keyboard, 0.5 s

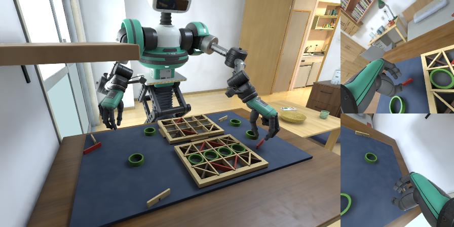R -221 310 603, -1 100 -5, -33 -5 -94, 19, tips 15 30 124, 23 64 126, 6 64 125, -10 40 66, -22 39 60. L 338 323 538, 8 99 -8, -71 12 69, 20, tips 15 -30 124, 24 -64 126, 7 -64 126, -10 -40 66, -22 -39 59. Base. Camera 384, 0 40 92, 100 1 0

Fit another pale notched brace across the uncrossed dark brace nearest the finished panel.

R> a48 s20 k1 e21 j1 x1
